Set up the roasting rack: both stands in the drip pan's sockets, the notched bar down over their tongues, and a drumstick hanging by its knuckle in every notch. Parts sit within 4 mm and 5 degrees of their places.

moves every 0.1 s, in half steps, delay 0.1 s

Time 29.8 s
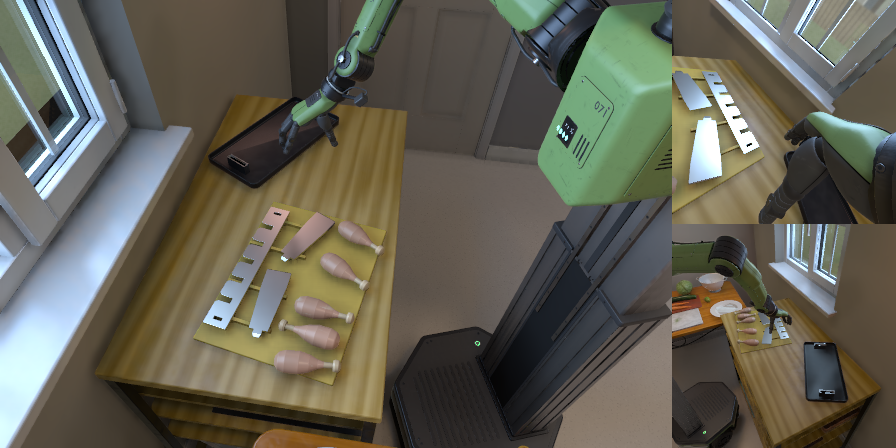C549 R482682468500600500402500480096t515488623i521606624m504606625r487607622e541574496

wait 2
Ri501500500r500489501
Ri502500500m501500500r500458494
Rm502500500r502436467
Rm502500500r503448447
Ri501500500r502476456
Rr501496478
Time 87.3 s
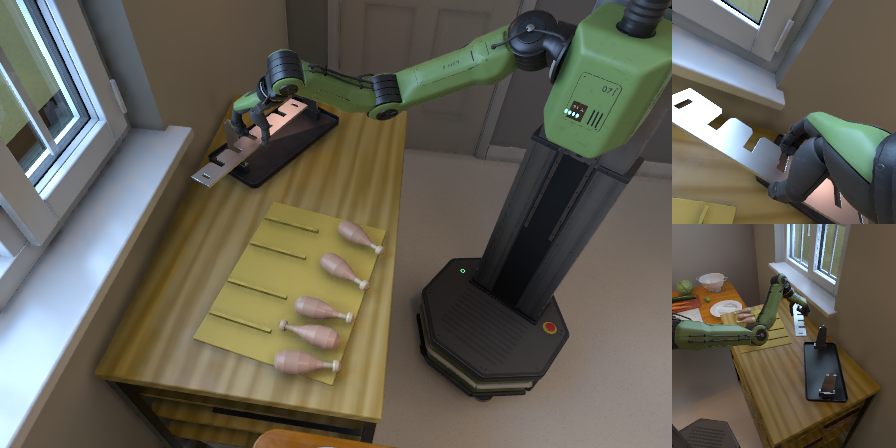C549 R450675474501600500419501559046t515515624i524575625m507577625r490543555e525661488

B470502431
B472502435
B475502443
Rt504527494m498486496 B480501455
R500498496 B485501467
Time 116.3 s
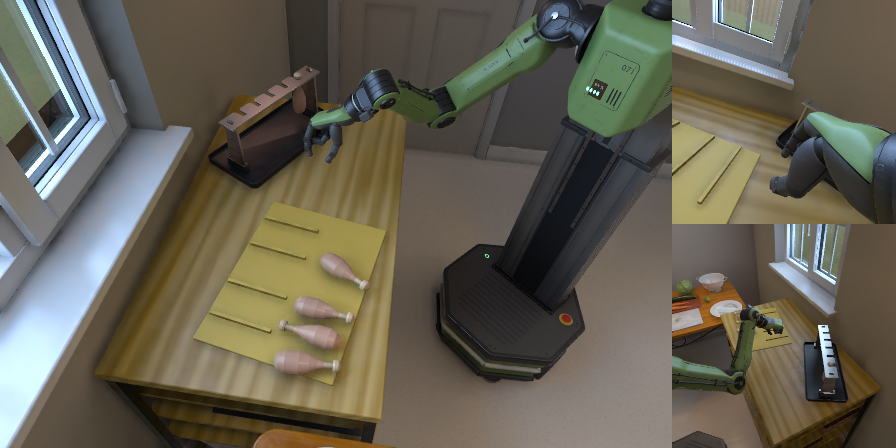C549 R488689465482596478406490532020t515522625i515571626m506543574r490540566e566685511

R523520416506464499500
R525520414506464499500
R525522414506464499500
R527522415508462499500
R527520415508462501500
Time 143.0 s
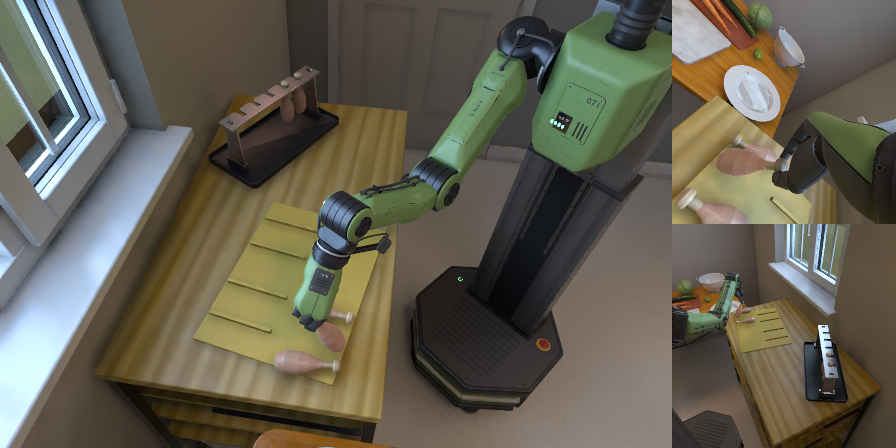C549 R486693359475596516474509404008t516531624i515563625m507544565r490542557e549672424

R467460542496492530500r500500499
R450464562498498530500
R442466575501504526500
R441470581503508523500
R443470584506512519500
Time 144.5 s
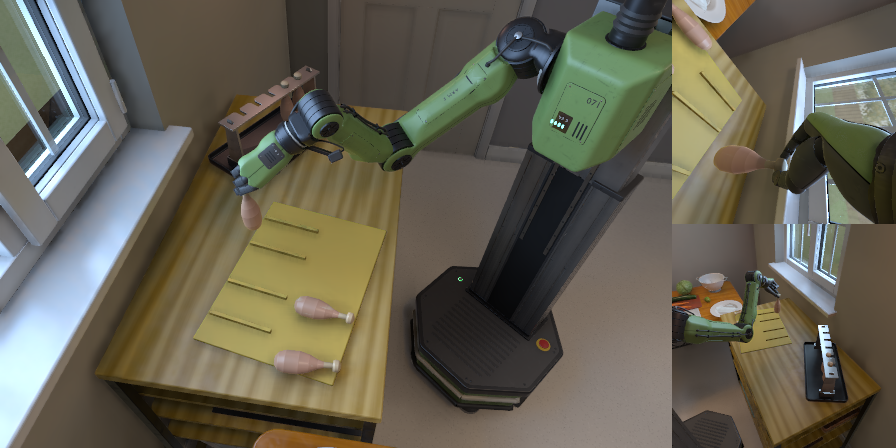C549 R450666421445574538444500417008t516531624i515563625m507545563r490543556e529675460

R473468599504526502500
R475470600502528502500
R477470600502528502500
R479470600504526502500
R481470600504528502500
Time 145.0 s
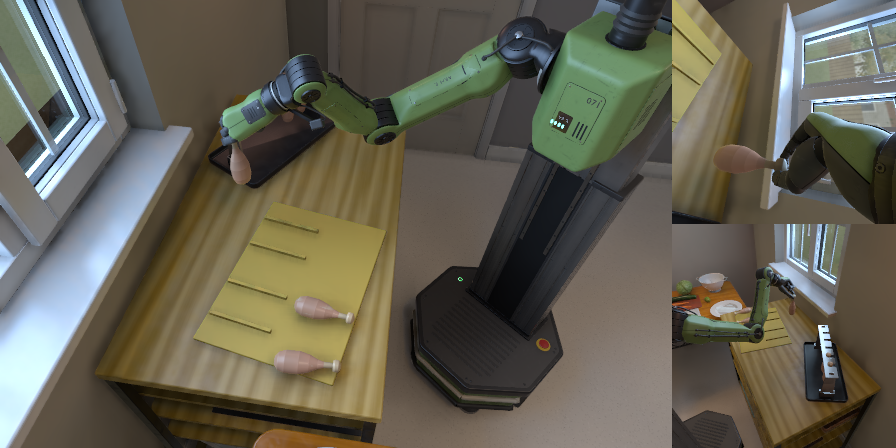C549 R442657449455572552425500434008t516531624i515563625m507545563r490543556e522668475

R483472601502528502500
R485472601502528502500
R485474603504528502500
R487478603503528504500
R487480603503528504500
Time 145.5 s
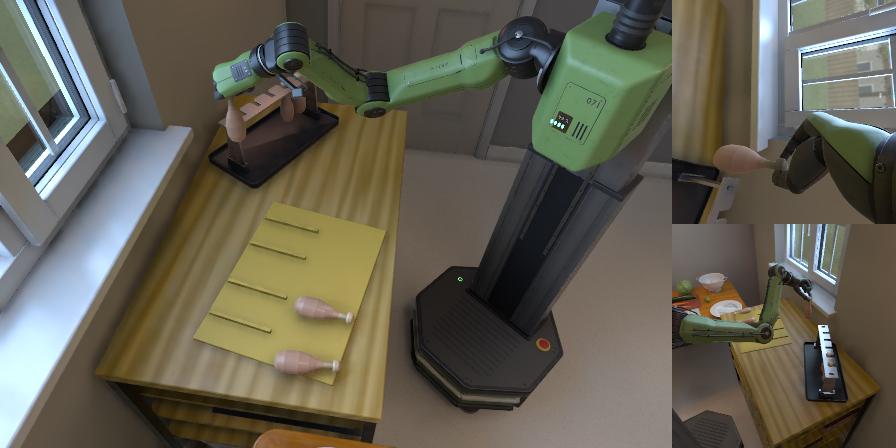C549 R437650477469570564410500456008t516531624i515563625m507545563r490543556e519660490

R489486603504526502500
R491490606504526502500
R491498606503526504500
R493506604503526506500
R498520600503526504500
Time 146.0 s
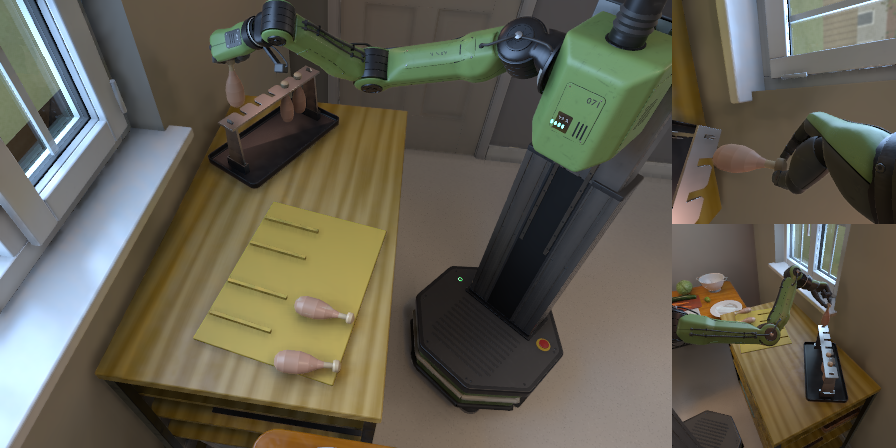C549 R434647503482568571402498478008t516531624i515563625m507545563r490543556e520652504

R502536595504528502500
R506556581502526500500
R510574566498526498500
R514588548497524496500
R516594534495522495500
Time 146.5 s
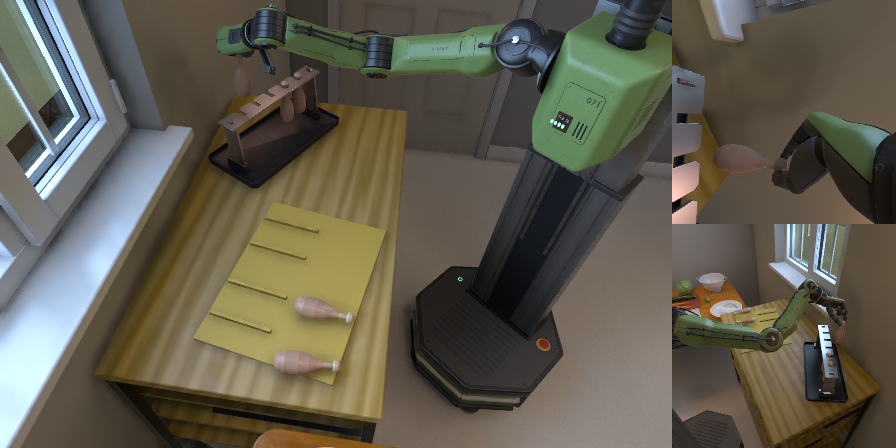C549 R434657529500566575400496503008t516531624i515563625m507545563r490543556e524651515

R517588522493520495500
R517574512492516497500
R513552506496510500500
R510530503498506500500
R504512499
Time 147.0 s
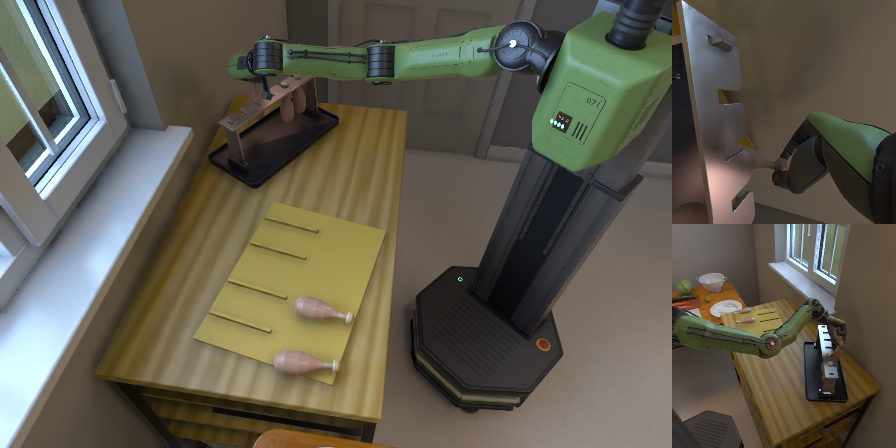C549 R439681537516570569403500522008t516531624i515563625m507545563r490543556e526656515

hold
hold
hold
R507498495498502498500
R516498488499504494500
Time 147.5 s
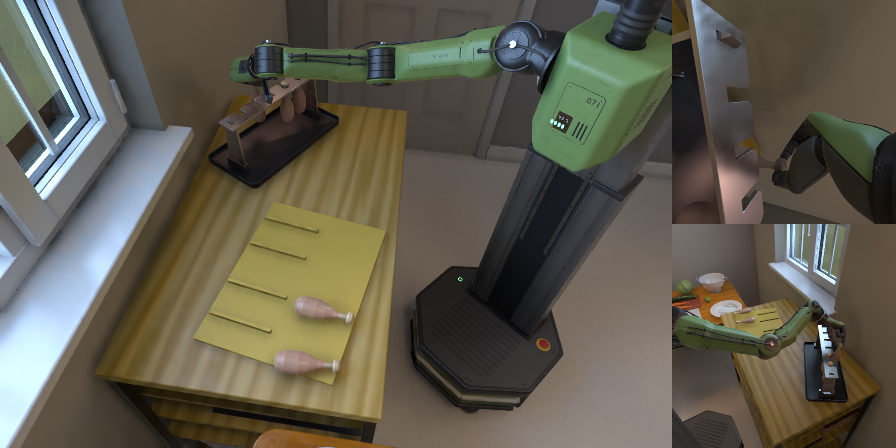C549 R440683536517571569403501523008t516531624i515563625m507545563r490543556e526657515

R522496483501506494500
R525496481501506494500t501518494
R522498483500506496500
R520500484500506498500
R518498486500506500500
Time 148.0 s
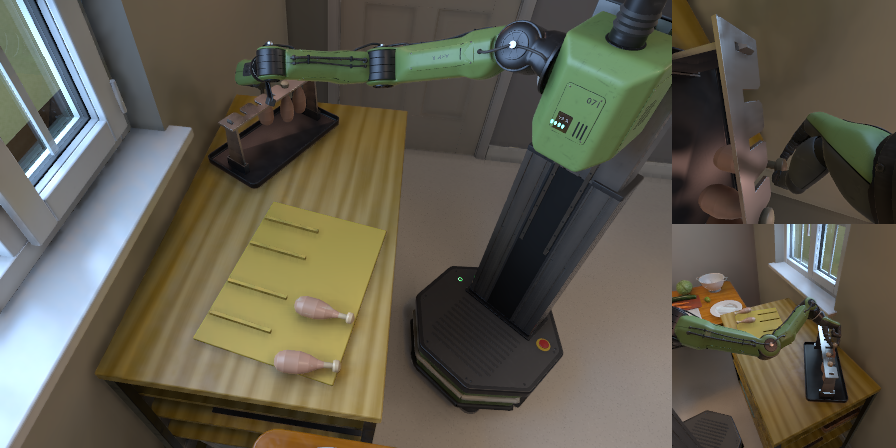C549 R445683532523570567404505528008t516531624i515563625m507545563r490543556e527658515

R518498486500506500500
R520498484
R520500484500504500500
R516502488500504500500
R511504491500504500500
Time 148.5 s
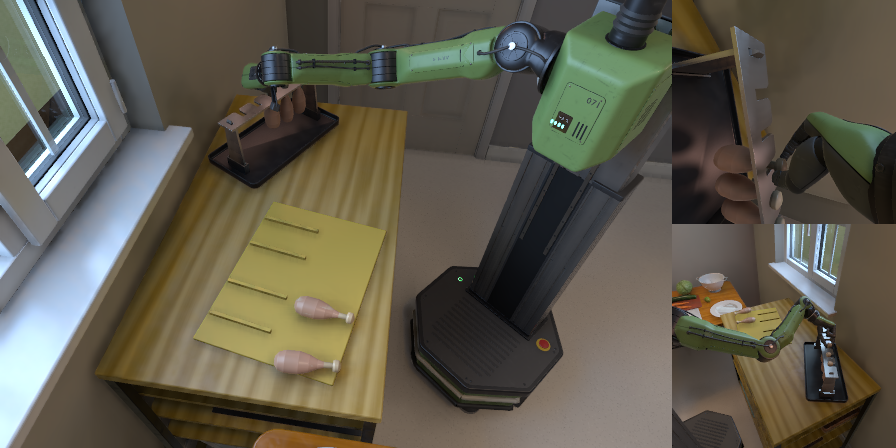C549 R451683528527570566406505533008t516531624i515563625m507545563r490543556e528659516

hold
R502502498
hold
hold
hold
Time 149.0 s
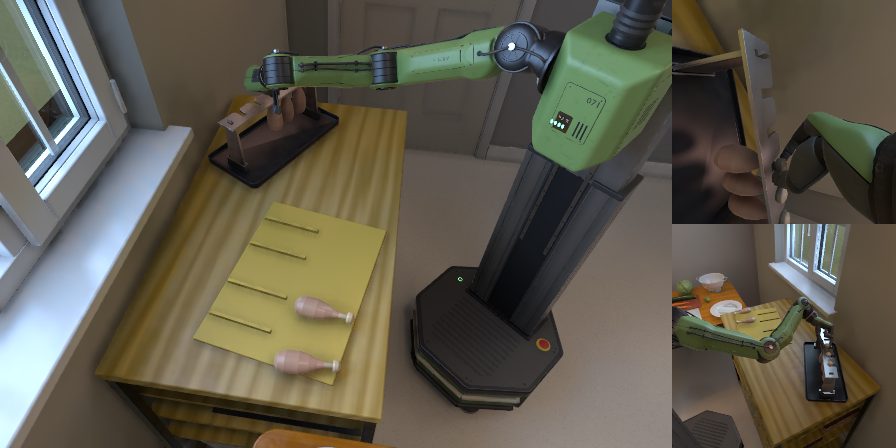C549 R452684527528570566406505534008t516531624i515563625m507545563r490543556e528660516

Rt500509497i502489497
Rt500501500i500499500
Rt500499500i500502500
Rt500498500i500503500
Rt500497500i500503500
Rt500494500i500505500m500499503r500499502
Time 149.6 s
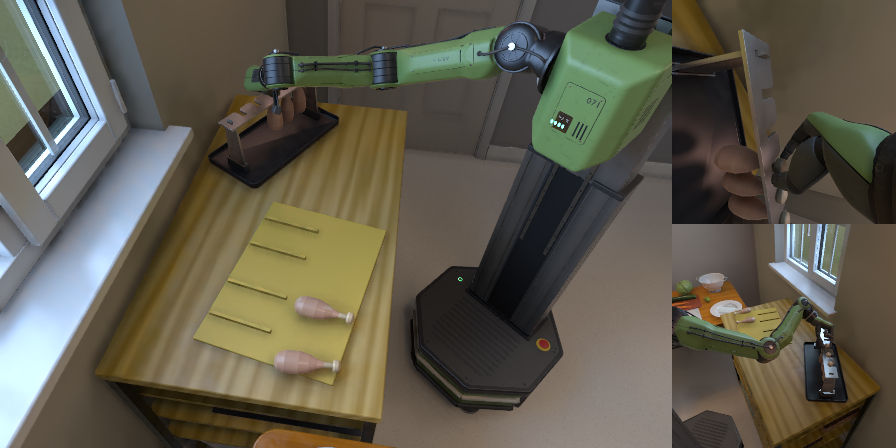C549 R452684527528570566406505534012t516529624i515566626m507545563r490543556e528660516

Rm500499507r500499505
Rt499496500m500498507r500499505
Rm499499507r500499506
Rm499500505r500499505
Rm500500502r500499504
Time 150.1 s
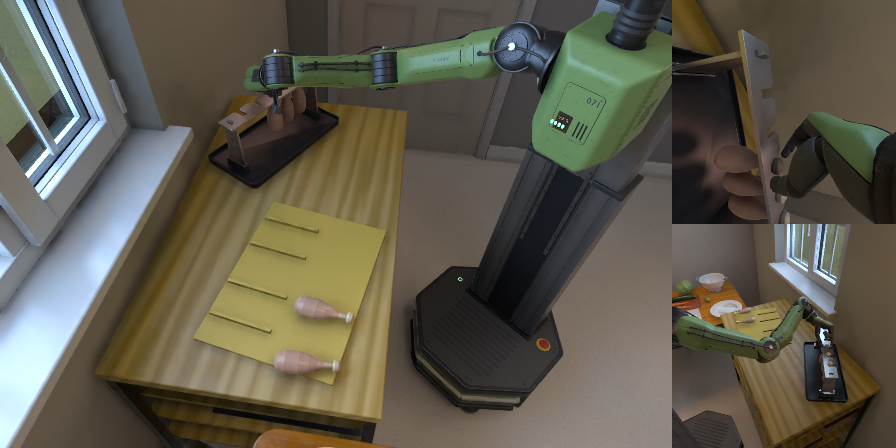C549 R452684527528570566406505534019t516523624i515571626m507543570r490542561e528660516

Rm500501502
Rr500500501
hold
R500494498
R496484498500500500500
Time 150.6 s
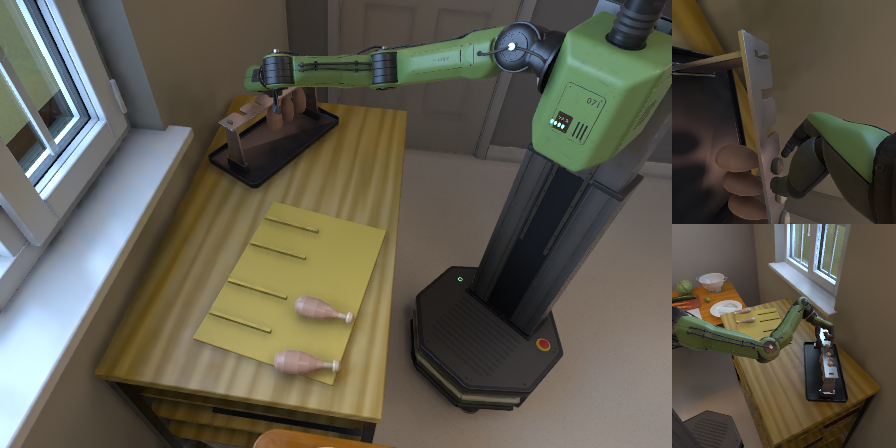C549 R452684527528570566406505534020t515523624i515571626m506544574r490541565e528660516

R496472485498496500500
R496466465496492500500
R500470437492486499500
R503482412492478497500
R509494398493472495500
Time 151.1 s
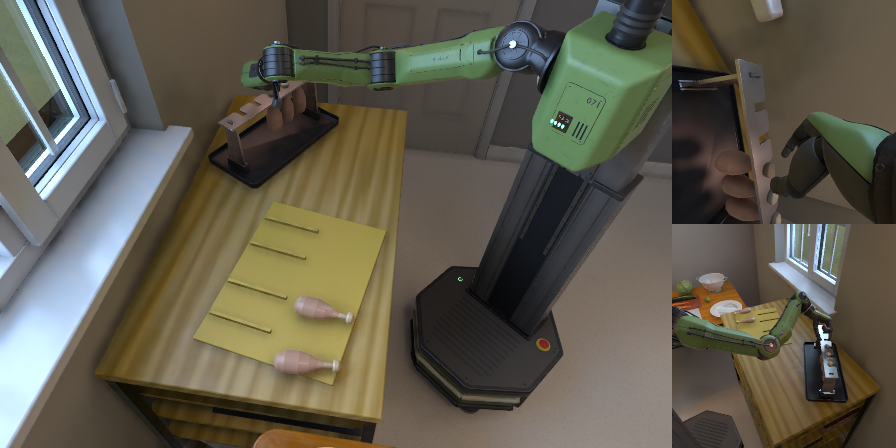C549 R451678522525572565405506529020t515523624i515571626m506544574r490541565e526659513

R511500397491472495500
R513506397490472497500
R515510397490470497500
R515512397489470495500
R517514395489470495500
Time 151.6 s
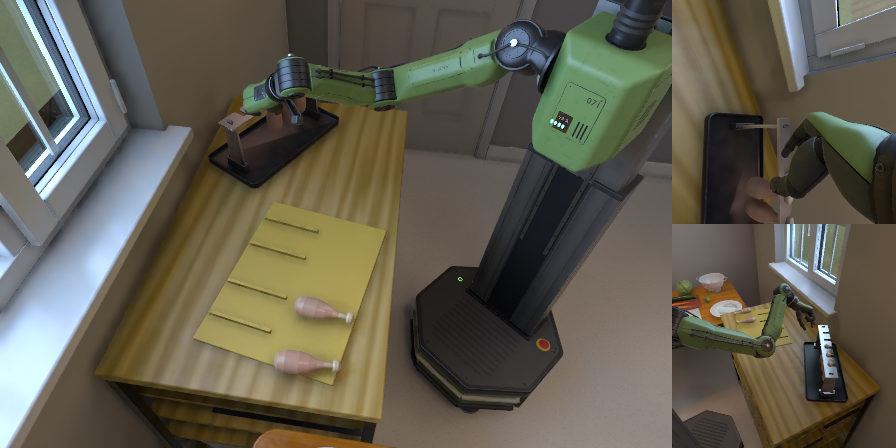C549 R454678492508577563401511500020t515523624i515571626m506544574r490541565e526668502

R519518398488470497500
R519518400488472497500
R519520400489470495500
R521520398489470495500
R523520398488470497500
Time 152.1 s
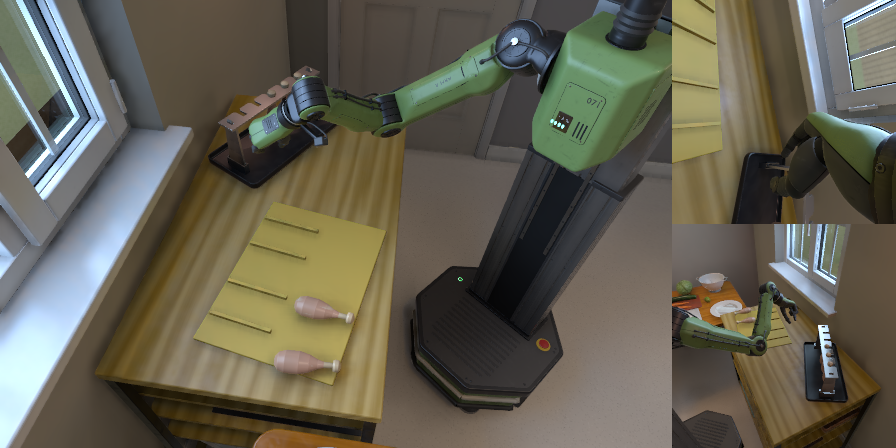C549 R459683463495583556406514470020t515523624i515571626m506544574r490541565e529676487

R523520400488470497500
R525522400488472497500
R525522400488472497500
R527522401490470497500
R527522401490472497500
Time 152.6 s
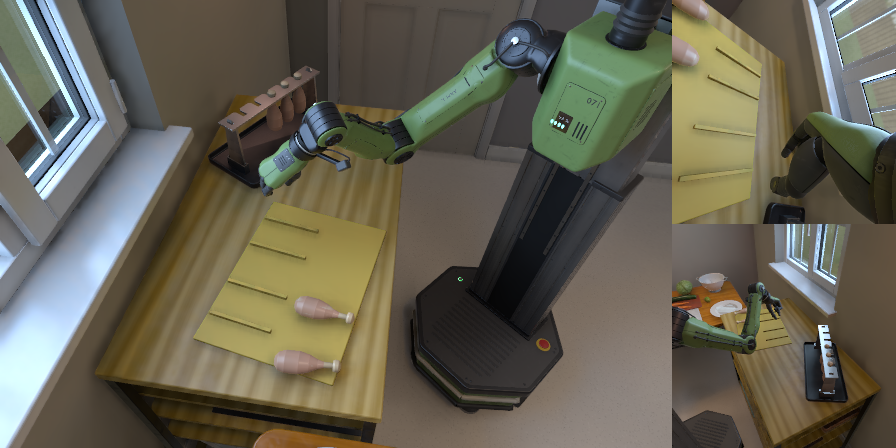C549 R465689436484588544418513444020t515523624i515571626m506544574r490541565e534683471

R529522401490472497500
R530522401490472499500
R530520401490472499500
R532520401490474499500
R534520402492474499500
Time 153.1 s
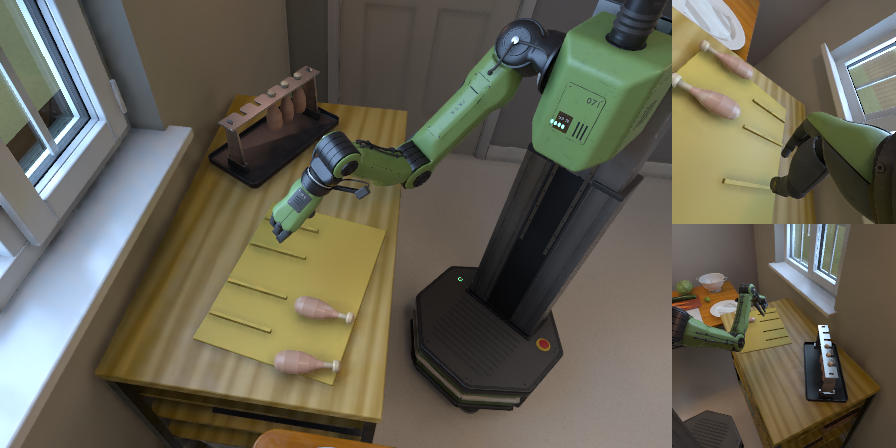C549 R473695409476592531437509423020t515523624i515571626m506544574r490541565e542687455

R534522403492472499500
R534522403492474501500
R536522404492474501500
R540522404494474501500
R540520404494474501500
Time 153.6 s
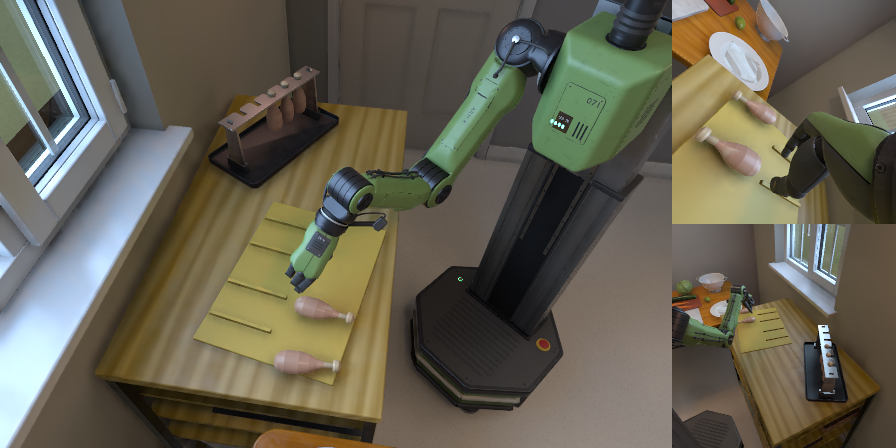C549 R482701382470594517458503409020t515523624i515571626m506544574r490541565e551687440

R540522404494474503500
R542524406493474505500
R543524413495476505500
R538522424495478507500
R530518441497482508500
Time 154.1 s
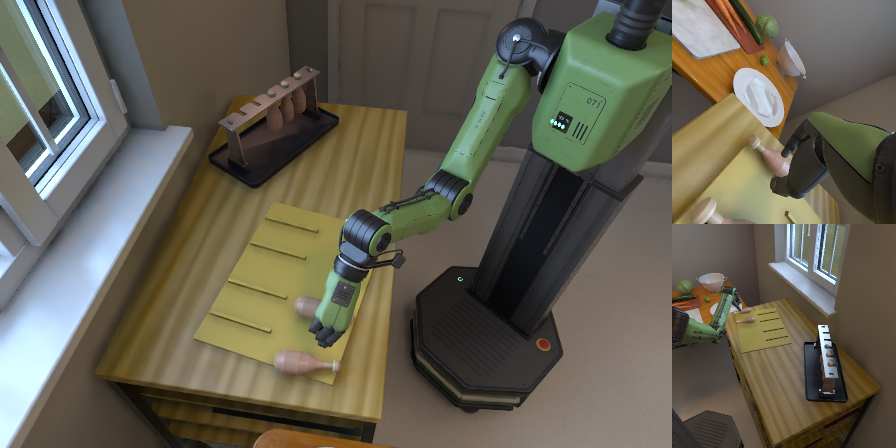C549 R493707356465593505481498402020t515523624i515571626m506544574r490541565e560684428

R521514462500488504500
R512508481500494502500
R505502493
hold
hold
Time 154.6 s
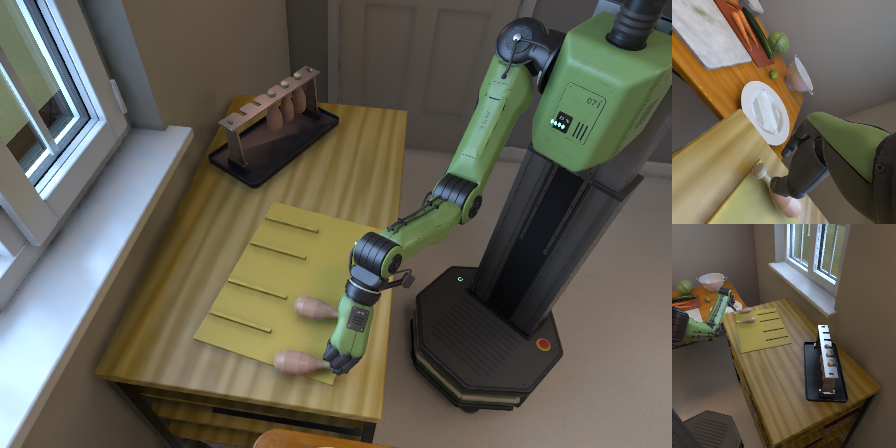C549 R498711347461592500492496400020t515523624i515571626m506544574r490541565e562682424

hold
R502512502500500502500
R502526502
R502536502
R500538502
R500532500500500502500
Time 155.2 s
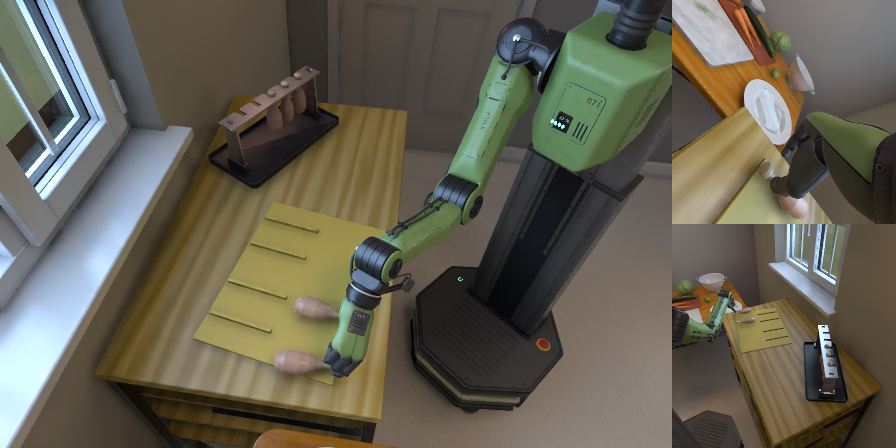C549 R498715347460592499492496400020t515523624i515571626m506544574r490541565e563684425

R500522500
R502514500
R500506500
R500502500
hold
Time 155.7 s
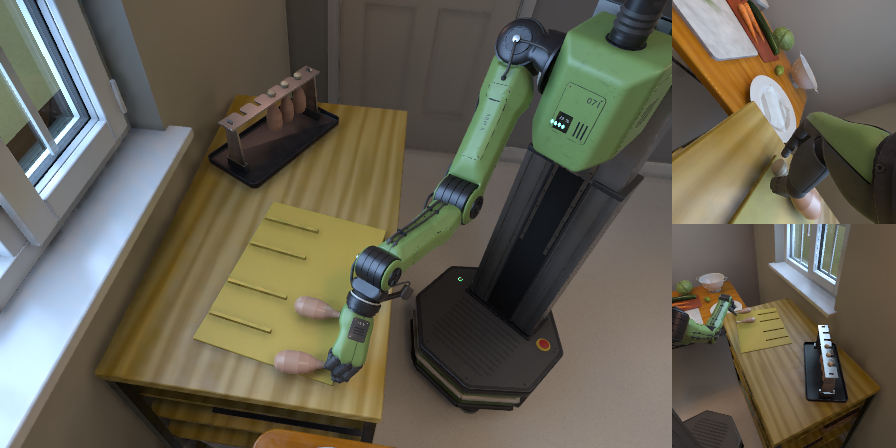C549 R498721347459591499492496400020t515523624i515571626m506544574r490541565e564685426

hold
Rt500505500i500494500
hold
Ri500494500
Rt500504500i500494500
Rt500504500i500494500
Rt500501500i500498500
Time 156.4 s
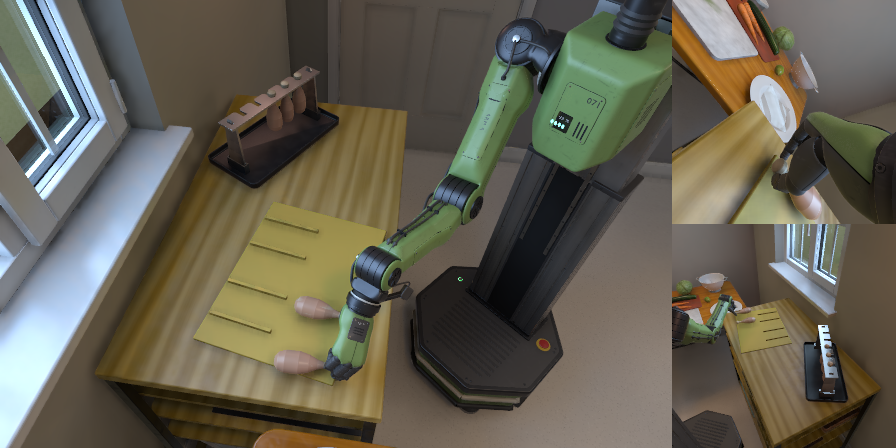C549 R498721347459591499492496400012t515528624i515565626m506544574r490541565e564685426

Rt500504499i501495498
Rt500507498i501492497m500500497r500500497
hold
Rt501509498i501492498m500500497
Rm500500497r500500497
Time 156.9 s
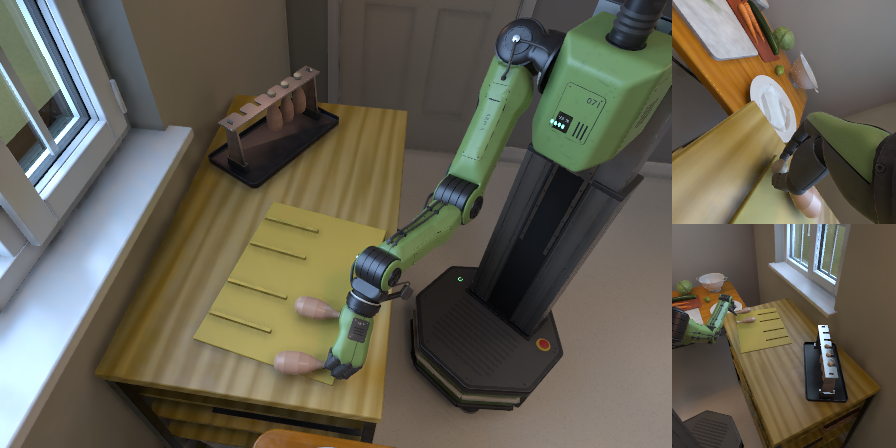C549 R498721347459591499492496400010t515528624i515562625m506544572r490541563e564685426

Rm500500497
Rm500500497r500500497
R500494500
R498484502502498500500m500500497r500501498
R492470501
